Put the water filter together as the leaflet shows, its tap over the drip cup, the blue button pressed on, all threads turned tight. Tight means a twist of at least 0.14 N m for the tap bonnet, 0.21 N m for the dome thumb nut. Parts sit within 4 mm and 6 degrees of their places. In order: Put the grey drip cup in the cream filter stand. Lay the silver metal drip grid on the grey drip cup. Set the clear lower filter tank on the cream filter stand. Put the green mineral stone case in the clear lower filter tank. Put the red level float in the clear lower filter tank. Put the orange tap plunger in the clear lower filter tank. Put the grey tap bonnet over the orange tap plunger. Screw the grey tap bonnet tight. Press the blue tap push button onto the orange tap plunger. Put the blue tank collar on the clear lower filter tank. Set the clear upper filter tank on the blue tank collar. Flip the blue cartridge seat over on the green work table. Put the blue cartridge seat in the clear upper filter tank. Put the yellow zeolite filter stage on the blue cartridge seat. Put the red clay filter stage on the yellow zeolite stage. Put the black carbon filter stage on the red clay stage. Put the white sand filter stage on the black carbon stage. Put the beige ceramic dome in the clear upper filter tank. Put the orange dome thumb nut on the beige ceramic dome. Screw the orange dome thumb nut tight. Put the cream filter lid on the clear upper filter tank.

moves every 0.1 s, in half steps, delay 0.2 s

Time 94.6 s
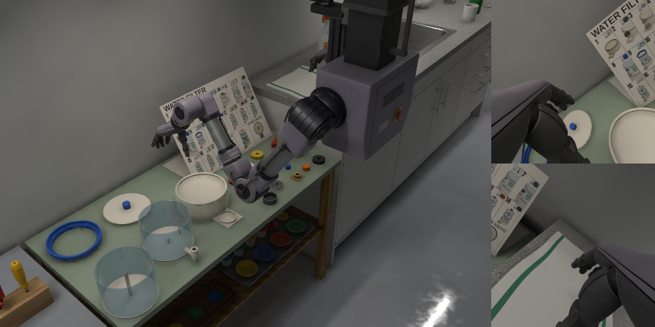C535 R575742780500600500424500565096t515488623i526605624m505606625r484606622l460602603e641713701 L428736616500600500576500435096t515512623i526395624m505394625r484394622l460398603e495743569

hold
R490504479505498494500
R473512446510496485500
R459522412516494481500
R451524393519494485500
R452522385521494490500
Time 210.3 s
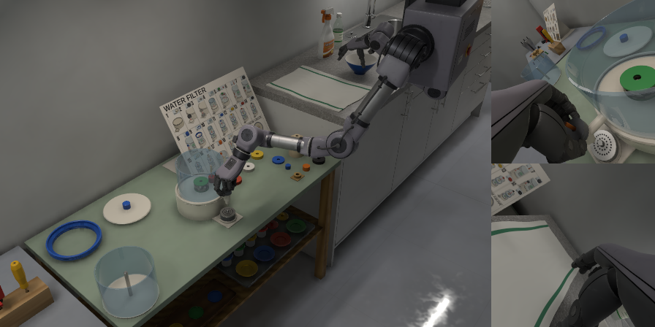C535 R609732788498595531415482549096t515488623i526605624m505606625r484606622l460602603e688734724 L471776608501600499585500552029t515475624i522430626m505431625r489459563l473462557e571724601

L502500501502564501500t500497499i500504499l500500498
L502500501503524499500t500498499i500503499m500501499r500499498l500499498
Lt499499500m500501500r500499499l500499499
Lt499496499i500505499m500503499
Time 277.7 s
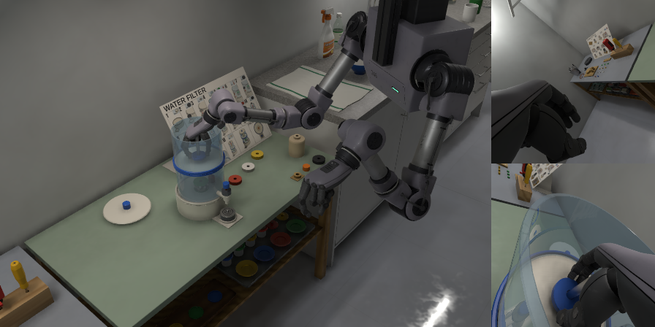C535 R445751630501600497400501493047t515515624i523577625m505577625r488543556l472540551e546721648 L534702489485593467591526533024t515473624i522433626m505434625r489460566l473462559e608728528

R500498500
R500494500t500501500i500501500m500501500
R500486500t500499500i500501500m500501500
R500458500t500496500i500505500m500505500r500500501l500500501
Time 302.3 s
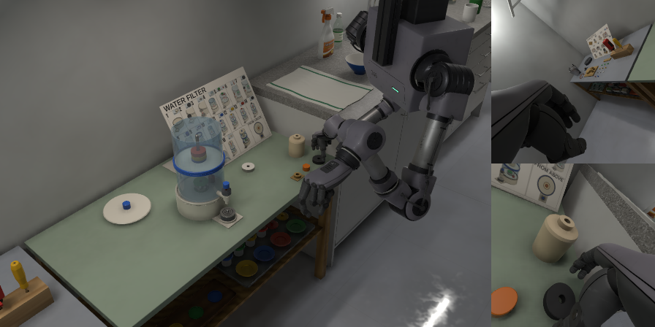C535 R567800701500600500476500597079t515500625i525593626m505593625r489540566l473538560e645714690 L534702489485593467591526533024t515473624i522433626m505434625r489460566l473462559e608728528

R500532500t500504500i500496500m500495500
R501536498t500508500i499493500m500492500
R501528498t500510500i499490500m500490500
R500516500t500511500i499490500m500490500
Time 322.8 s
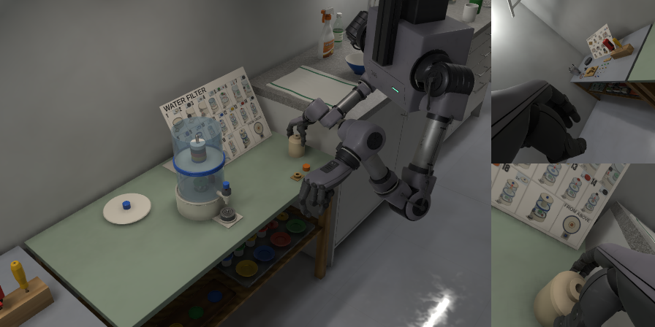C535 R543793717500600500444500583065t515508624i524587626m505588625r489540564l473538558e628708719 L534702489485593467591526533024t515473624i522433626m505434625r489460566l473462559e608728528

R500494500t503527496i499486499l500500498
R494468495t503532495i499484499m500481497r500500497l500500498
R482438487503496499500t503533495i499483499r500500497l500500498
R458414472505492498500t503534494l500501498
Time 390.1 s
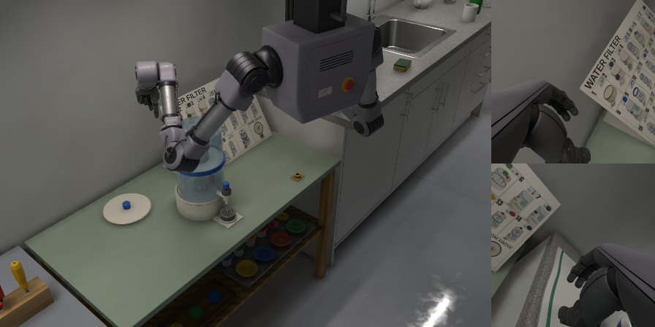C535 R557732744511595530441482579038t515520624i523573625m505573625r489540566l473538559e603734654 L404723657504600498533497406051t515486625i523420626m505420625r489460566l473462559e440718574

L444602463498492499500
L447604458500490500500
L451604451499488502500
L453602446499488502500
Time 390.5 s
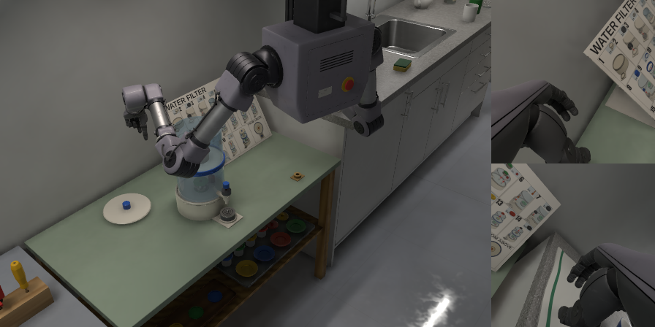C535 R557732744511595530441482579038t515520624i523573625m505573625r489540566l473538559e603734654 L391744652507600496538494408051t515486625i523420626m505420625r489460566l473462559e441718567

L455600442501488503500
L458600437502488505500
L463598435503486508500
L468598435503486508500
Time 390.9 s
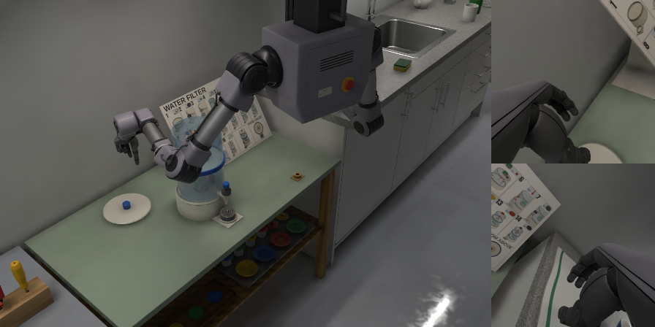C535 R557732744511595530441482579038t515520624i523573625m505573625r489540566l473538559e603734654 L381765641507600496545493411051t515486625i523420626m505420625r489460566l473462559e443718561

L473590442503488508500
L478580449503490508500
L487564467504492506500
L494550481
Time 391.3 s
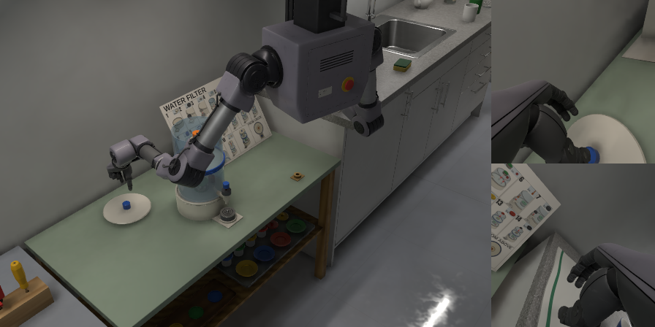C535 R557732744511595530441482579038t515520624i523573625m505573625r489540566l473538559e603734654 L374785628503600499553497415051t515486625i523420626m505420625r489460566l473462559e446719557

L496526494
L498510499
hold
hold
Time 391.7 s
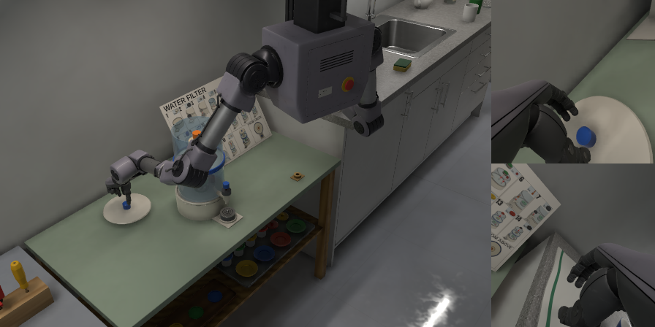C535 R557732744511595530441482579038t515520624i523573625m505573625r489540566l473538559e603734654 L372796623501600500556500417051t515486625i523420626m505420625r489460566l473462559e448721559

hold
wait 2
L501498498
hold
hold
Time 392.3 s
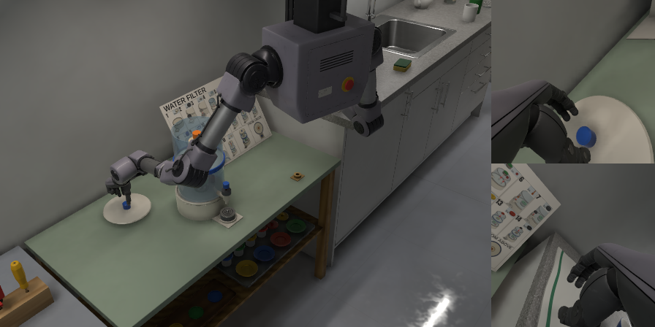C535 R557732744511595530441482579038t515520624i523573625m505573625r489540566l473538559e603734654 L372796623500600500556500417051t515486625i523420626m505420625r489460566l473462559e448721559

hold
L499520502t500497500i500502500m500502500
L499538502t500493500i499506500m500505500
L501542503t500490500i499509500m500508500
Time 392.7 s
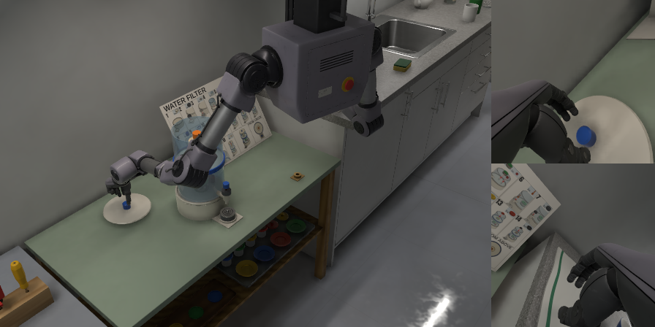C535 R557732744511595530441482579038t515520624i523573625m505573625r489540566l473538559e603734654 L372796623500600500556500417051t515486625i523420626m505420625r489460566l473462559e448721559

L502532501t500489500i499510500m500510500
L501520498t500496500m500510500
Lt500496500i499506500m500505500
Lt500496499i500504499
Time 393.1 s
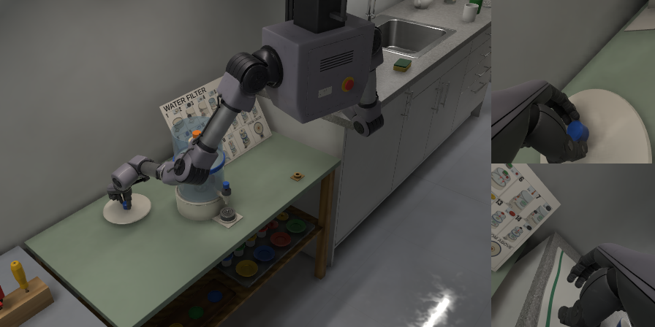C535 R557732744511595530441482579038t515520624i523573625m505573625r489540566l473538559e603734654 L372803623500600500556500417031t515476625i523430626m505430625r489460566l473462559e448722564

Lt501482495i499510497m500507497r500500498l500500498
Lt502476492i499513496m500510496r500500497
Lt502478493l500500497
Lt503480494r500500497
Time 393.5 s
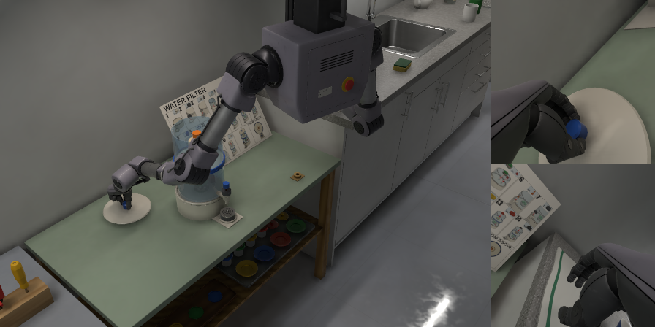C535 R557732744511595530441482579038t515520624i523573625m505573625r489540566l473538559e603734654 L372804623500600500556500417023t514472624i522434625m505434625r489460565l473462558e448722565

Lt503485496i499510498m500507498r500500497l500500498
L500496500l500500498
L500480500500498500500t503482495i499511497m500507497r500500497l500500498
L501466498m500508497l500499498
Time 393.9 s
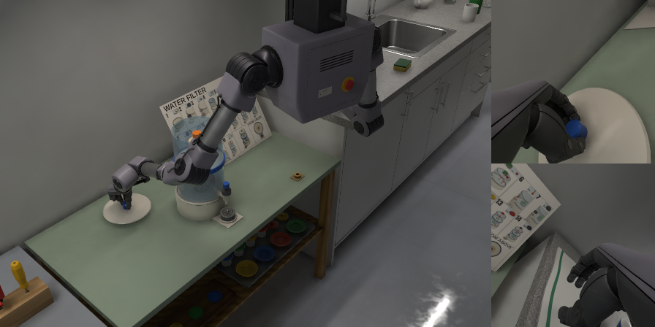C535 R557732744511595530441482579038t515520624i523573625m505573625r489540566l473538559e603734654 L372804623500600500556500417023t515472624i522434626m505434625r489460561l473462556e448723565

L501464498r500499497l500499498
L498468499500502500500t502480494i499512496l500499498
L497480501t503478493i499513496m500509497r500499498l500499498
Lt503475491i499514495m500511496r500499499
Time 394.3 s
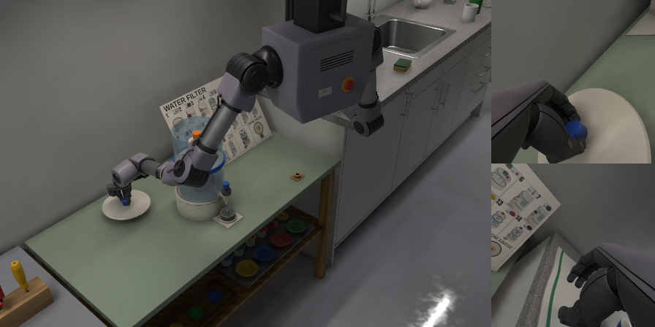C535 R557732744511595530441482579038t515520624i523573625m505573625r489540566l473538559e603734654 L372798623500600500557500418022t515472624i522434626m505435625r488459558l473461553e449722561

Lt503474490i499515495m500511495r500499499l500499499
Lr500499499l500499499
B499500500
B491498501
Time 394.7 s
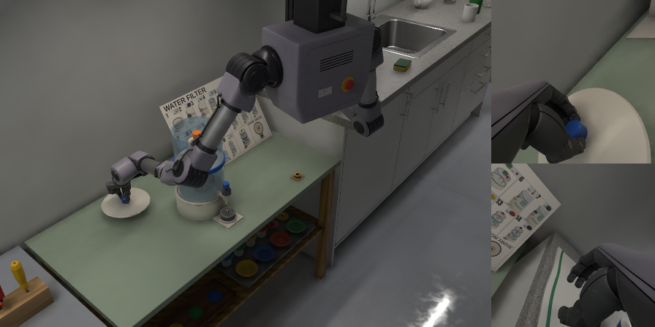C535 R557732744511595530441482579038t515520624i523573625m505573625r489540566l473538559e603734654 L372796623500600500556500417022t514471624i522435625m505435625r488458556l472460551e448721559

B476495502
L504502496 B460491503
L508504493 B450489503
B449488503
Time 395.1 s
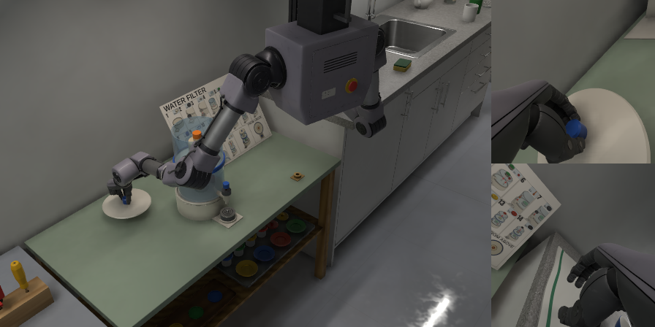C535 R561732740511595530441482579038t515520624i523573625m505573625r489540566l473538559e605734652 L376796619500600500556500417022t514471624i522435625m505435625r488457556l472460551e451721556

B455490503
B467492502
B484496501
hold
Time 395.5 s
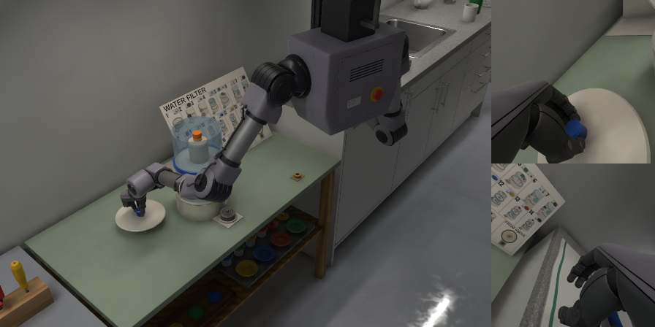C535 R575732726511595530440482578038t515520624i523573625m505573625r489540566l473538559e620734638 L391796602501600500557500418022t514471624i522435625m505435625r488457556l472460551e466721542

hold
Lt505474491
hold
hold
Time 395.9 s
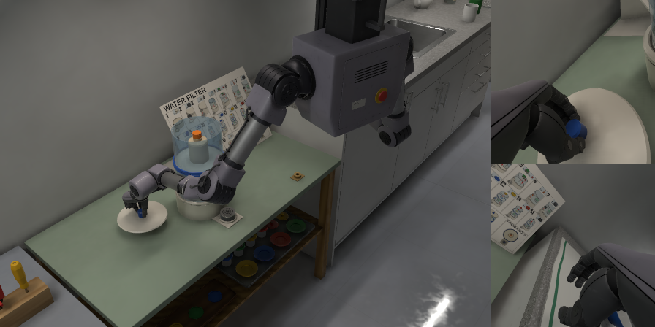C535 R576732725510595530440482578038t515520624i523573625m505573625r489540566l473538559e623734635 L392796601500600500557500418022t514471624i522435625m505435625r488457556l472460551e469721539

hold
L498456504500502500500
L497412505500504500500
L496380509498510499500
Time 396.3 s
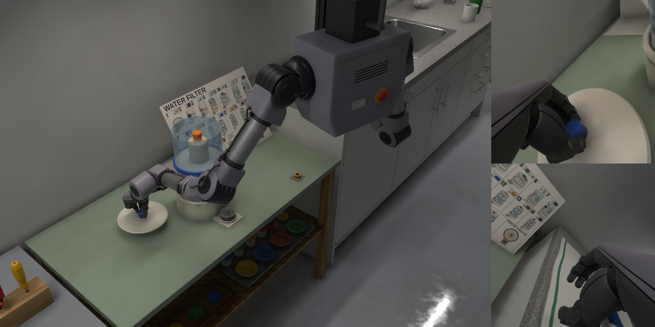C535 R576732725511595530440482578038t515520624i523573625m505573625r489540566l473538559e623734635 L393796601501600500557500418022t515472624i522435625m505435624r488457556l472460551e469721539

L495368515497514496500
L496362522497518496500
L496364525498520495500
L497362528498522495500
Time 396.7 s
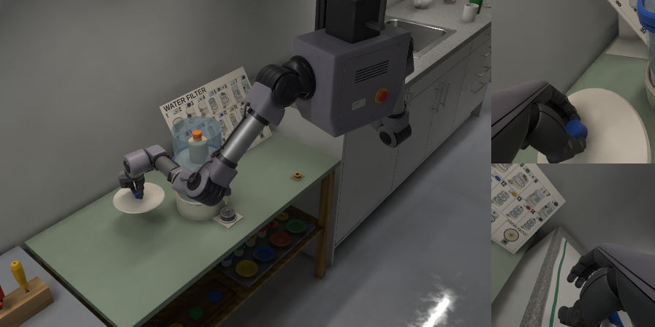C535 R576732724510595530440482578038t515520624i523573625m505573625r489540566l473538559e623734635 L392771603501600499551499414022t515472624i522435625m505435624r488457556l472460551e463712529

L499364529500520496500
L500364531502516496500
L505364531503512495500
L514366534503514495500
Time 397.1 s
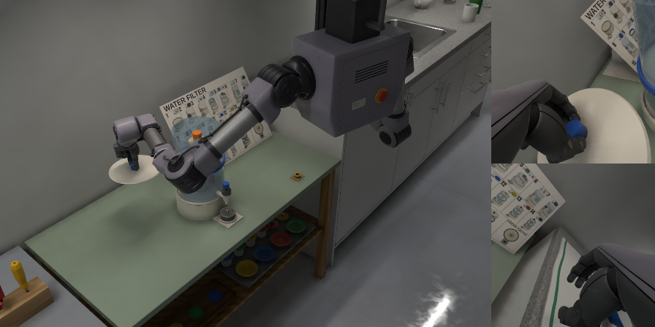C535 R576732724510595530440482578038t515520624i523573625m505573625r489540566l473538559e623734635 L392744609503600498538497408022t515472624i522435625m505435624r488457556l472460551e451697524

L528376534504516497500
L551394537503524499500
L575418537500534500500
L600450541496546503500t502474491
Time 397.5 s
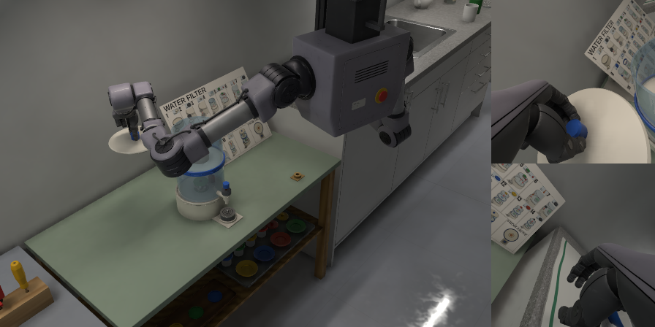C535 R576732724511595530440482578038t515520624i523573625m505573625r489540566l473538559e623734635 L396717616505600499528498404022t515472624i522435625m505435624r488457556l472460551e443683524

L620472542497558505500
L632496539498564504500
L632512532499564502500
L623520527503560499500
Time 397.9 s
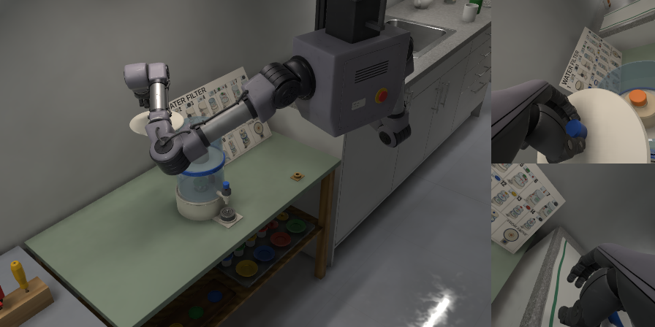C535 R576732724511595530440482578038t515520624i523573625m505573625r489540566l473538559e623734635 L417708624501600497494497400022t514472624i522435625m505435624r488457556l472460551e441684529

L610524526506554496500
L581526518504540496500
L555528512503526495500
L526518506502512496500
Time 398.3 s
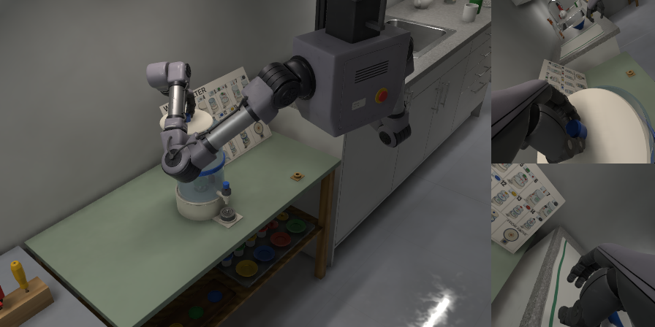C535 R576732724511595530440482578038t515520624i523573625m505573625r489540566l473538559e623734635 L441712629500600499456499410022t514472624i522435625m505435624r488457556l472460551e446699539

hold
hold
Lt505474491m500511496
hold
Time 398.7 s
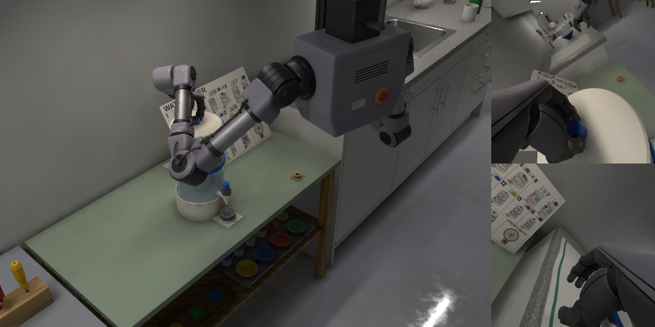C535 R576732724511595530440482578038t515520624i523573625m505573625r489540566l473538559e623734635 L446715630501600499449500414022t514472624i522435625m505435624r488457556l472460551e450706543

hold
L500506500498500499500
L502512501497500496500
L502514501
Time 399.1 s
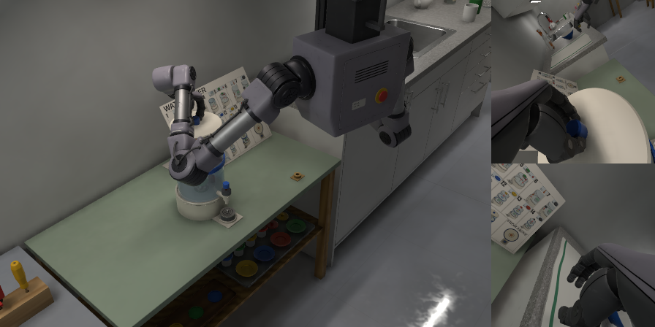C535 R576732724511595530440482578038t515520624i523573625m505573625r489540566l473538559e623734635 L446715630501600499449500414022t515472624i522435625m505435625r488457556l472460551e450705543

L500514500
L498512499
L500512500
hold
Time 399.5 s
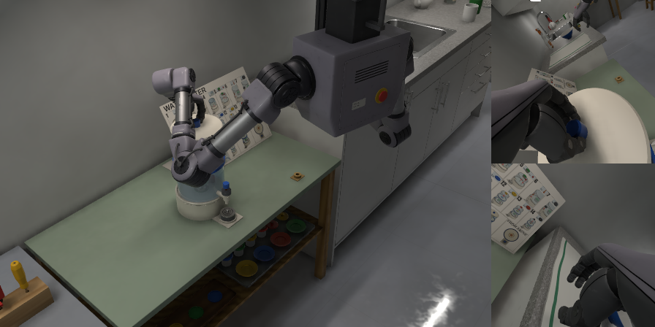C535 R576732724511595530440482578038t515520624i523573625m505573625r489540566l473538559e623734635 L446718630503600498449500414022t515472624i522435625m505435625r488457556l472460551e452707543

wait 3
Lt501485496i499509498m500506498
Lt500499500i500501500m500501500
Lt500501500i500499500m500499500
L500498500
L500496500t500500499i500499500m500499500
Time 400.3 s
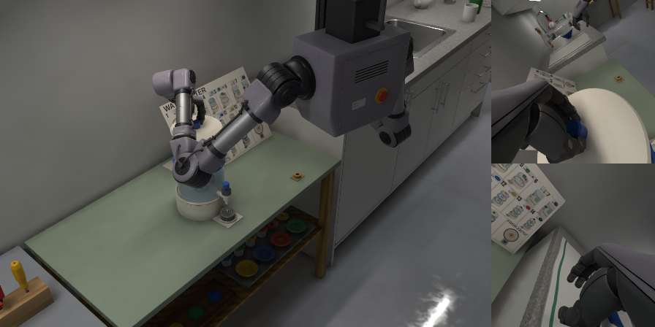C535 R576732724510595530440482578038t515520624i523573625m505573625r489540566l473538559e623734635 L446719630503600498449500414023t515473624i522434626m505435625r488457556l472460551e453708543

L500488500i500499500m500499500
L500466500t500504500i500496500m500495500
L500444500t500507500i501494500m500493500r500502504l500502504
L497428501r500503506l501503505
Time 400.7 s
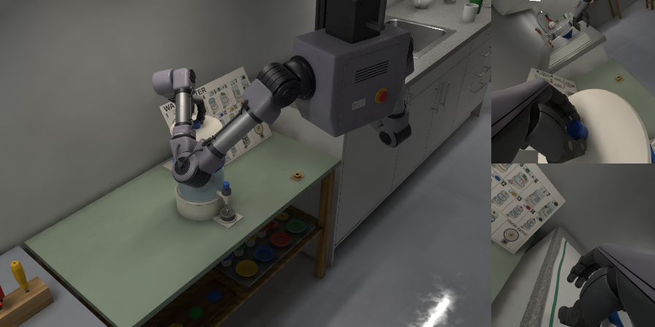C535 R576732724511595530440482578038t515520624i523573625m505573625r489540566l473538559e623734635 L446718630503600498449500414027t515474624i522432626m505433625r488457556l472460551e452708543

L497422501t500503500m500498500r500503507l501502506
L500432500r500501506l500501505
L500452500500500500500
L500474500t500499500r500499503l500500502
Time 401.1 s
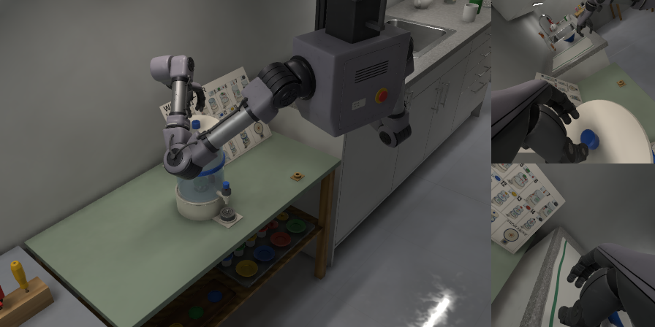C535 R576732724510595530440482578038t515520624i523573625m505573625r489540566l473538559e623734635 L446704630503600498449500414039t515481624i523427626m505427625r489460561l473462556e446701546

L500490500
hold
hold
hold
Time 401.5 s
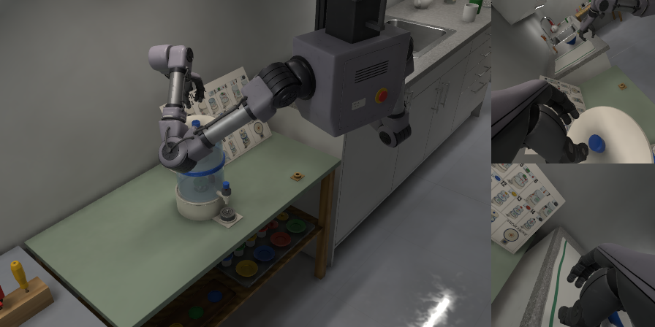C535 R576732724511595530440482578038t515520624i523573625m505573625r489540566l473538559e623734635 L446698630503600498449500414038t515480624i523427626m505427625r489460566l473463559e443697547

hold
L499502502
hold
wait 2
L500532500501500503500
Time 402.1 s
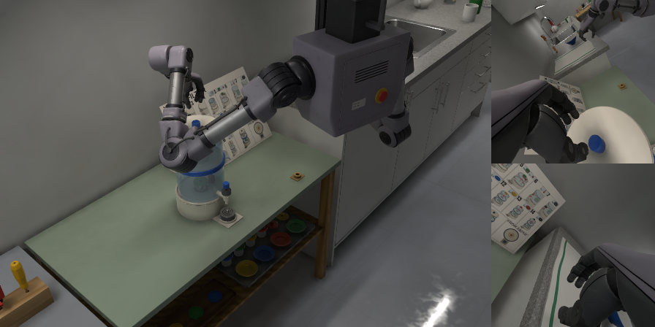C535 R576732724511595530440482578038t515520624i523573625m505573625r489540566l473538559e623734635 L446698630503600498449500414038t515480624i523427626m505427625r489460566l473462559e443698548

L503564499503500504500
L505580498503500504500
L503576499
L499564502501500503500
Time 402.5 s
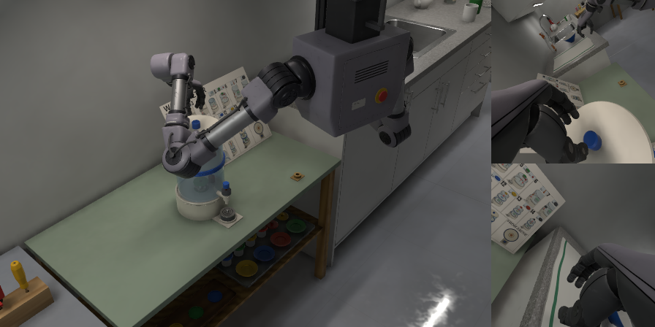C535 R576732724511595530440482578038t515520624i523573625m505573625r489540566l473538559e623734635 L446706630501600499449500414038t515480624i523427626m505427625r489460566l473462559e446701545

L500546500
L500524500
hold
hold
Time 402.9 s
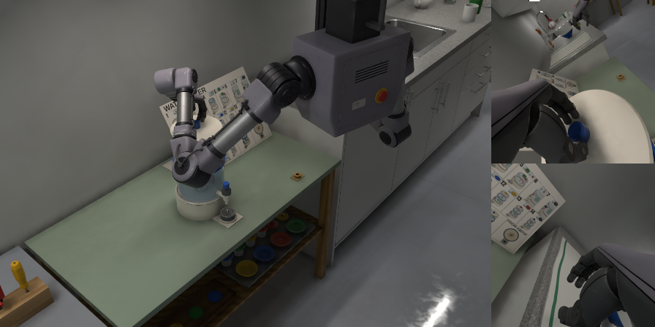C535 R576732724511595530440482578038t515520624i523573625m505573625r489540566l473538559e623734635 L446718630500600500449500414038t515480624i523427626m505427625r489460566l473462559e452708543

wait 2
L500500500t500499501i500503500m500501501
L500502500t500496501i499506500m500504501
Lt500496500i499506499m500505500
Lt500494500i500505500m500506500
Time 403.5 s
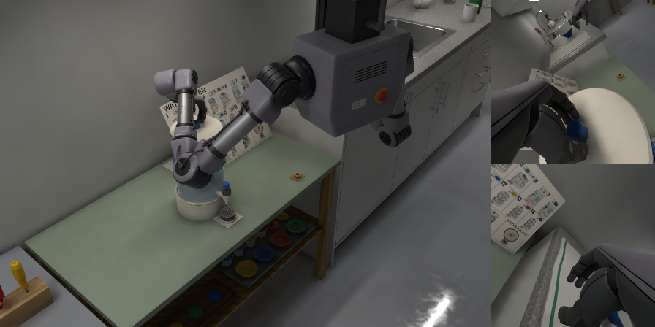C535 R576732724511595530440482578038t515520624i523573625m505573625r489540566l473538559e623734635 L446719630500600500449500414037t515479624i523428626m505427625r489460566l473462559e453708543

Lt500499500i500501500m500501500
Lt501488497i500506499m500505498r500500499l500500499
Lt502475492i499513496m500511495r500500497l500500498
Lt503472490i499514495m500513494l500500497
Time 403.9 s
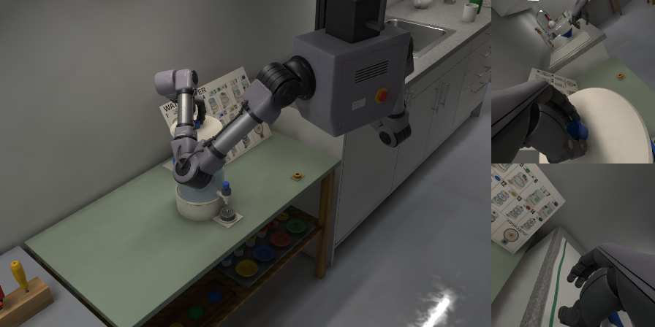C535 R576732724511595530440482578038t515520624i523573625m505573625r489540566l473538559e623734635 L446719630500600500449500414027t515475625i522433626m505433626r489460566l473462559e453708543

Lt502477492m500510496r500500497
Lt503478493i499513496r500500497l500500498
Lt502480494m500509497l500500498
Lt502482494i499511497m500508497r500500497l500500498
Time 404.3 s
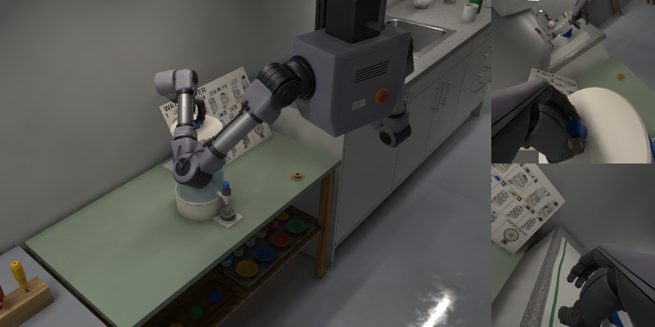C535 R576732724511595530440482578038t515520624i523573625m505573625r489540566l473538559e623734635 L446719630500600500449500414022t515471624i522434625m505435624r489460563l473462556e453708543

Lt502484496i499510498m500507498l500499498
Lt502487496i499509498m500506498r500499497l500499498
Lt502488497i499508498m500505499r500499497l500499498
Lt502490498i499506499m500504499l500499498
Lt502486496i499509497m500506498r500499499
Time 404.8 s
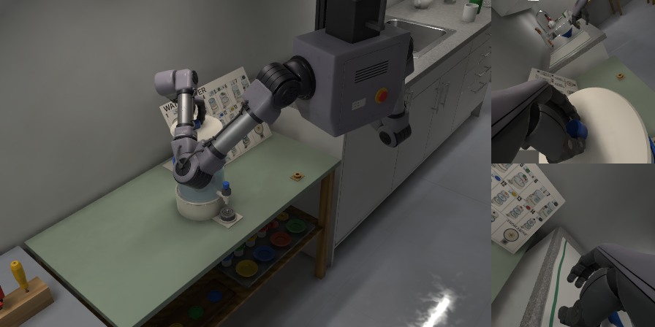C535 R576732724511595530440482578038t515520624i523573625m505573625r489540566l473538559e623734635 L446719630500600500449500414023t515472624i522434625m505435625r488459559l473462553e453708543

L498500499t503478493i499513496m500510496l500499499
L496500498t503477493r500499499
L495500497t503476492i499514496m500511496r500499499
L495500497
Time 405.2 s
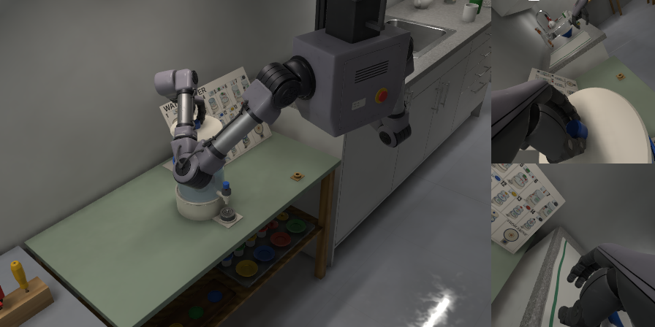C535 R576732724511595530440482578038t515520624i523573625m505573625r489540566l473538559e623734635 L446719630500600500449500414022t515472624i522435625m505435625r488458557l472461551e453708543

L495500497
Lt503476491i499515495
L494500499t503473491i499517495m500513495
hold
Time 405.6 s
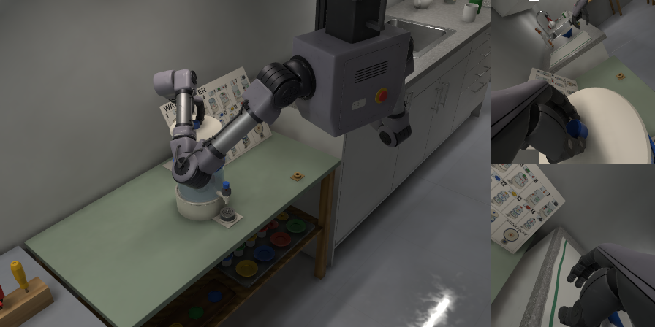C535 R576732724511595530440482578038t515520624i523573625m505573625r489540566l473538559e623734635 L445719630500600500449500414022t515472624i522434626m505435625r488457556l472460551e452707542

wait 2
L498500499
L500500500
hold
L502500501
hold
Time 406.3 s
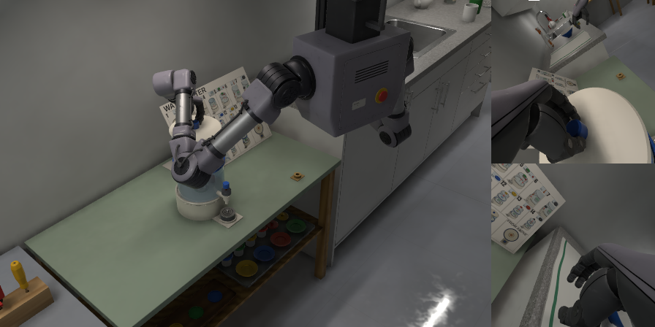C535 R576732724511595530440482578038t515520624i523573625m505573625r489540566l473538559e623734635 L445719630500600500449500414022t515471624i522434626m505435625r488457556l472460551e452707542

hold
Lt503477492i499514495m500510496
L500498500t501490497i500506498m500504498
Lt500501500i500499500m500499500
L500496500
L500494500i500499500
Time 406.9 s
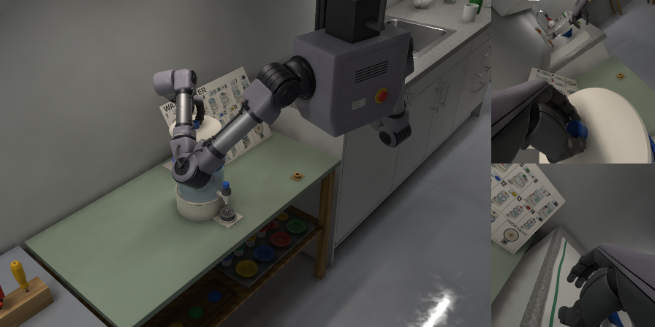C535 R576732724511595530440482578038t515520624i523573625m505573625r489540566l473538559e623734635 L445719630500600500449500414022t515472624i522435626m505435625r488457556l472460551e452708542

L500488500t501500500i500499500m500499500
L500466500t500501500i500498500m500498500
L500444500t500505500i501494500m500494500r500501502l500501502
L500426500t500507500m500493500r500501505l500501504
